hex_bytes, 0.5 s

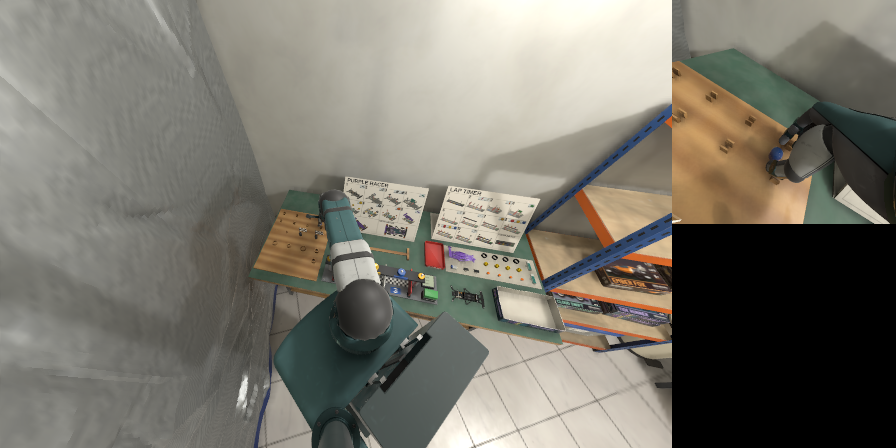R -90 1024 768, -27 96 -1, 19 7 98, 18, tips 15 24 124, 16 70 125, 6 44 75. Base. Camera 1053, 0 81 59, 100 0 0

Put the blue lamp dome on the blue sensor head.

7ED7FD836800800800E198008408007F47C77FF800800800800800800
